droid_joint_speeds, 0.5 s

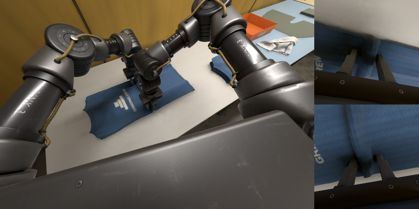R joints 100 6 -117 115 -62 -2 0, 415 -65 816, 0 0 -100, 27 -96 0, 43. L joints 96 -15 -129 48 -61 30 -5, 615 -8 817, 1 0 -100, 27 -96 0, 43. Torso joints 672. Base. Head -15 60. Camera 113 -17 1351, 48 -13 -87, -26 -97 0

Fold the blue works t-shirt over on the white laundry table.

[0.00, 0.00, 0.00, 0.00, 0.00, 0.00, 0.00, 0.66, 0.00, -0.01, -0.01, -0.02, 0.00, 0.01, -0.01, 0.66, 0.000, 0.000, 0.000, 0.000, 0.00, 0.00]
